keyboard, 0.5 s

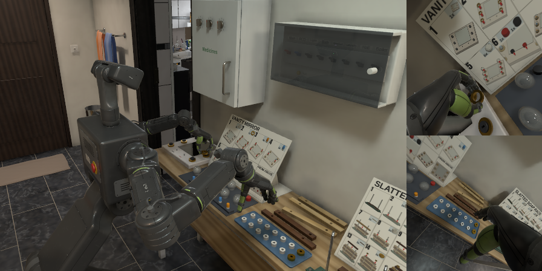R 165 624 923, -1 100 0, 84 1 55, 96, tips 15 -12 123, 21 106 124, 4 106 125, -13 107 122, -28 104 102. L 6 748 1592, 0 100 0, -90 0 -43, 30, tips 15 -24 124, 24 -69 125, 6 -69 125, -10 -43 56, -22 -42 51. Base. Camera 831, 0 38 92, 100 0 0

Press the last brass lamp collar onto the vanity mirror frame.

L> a20 w121 q17 x15 thumb -1 1 0
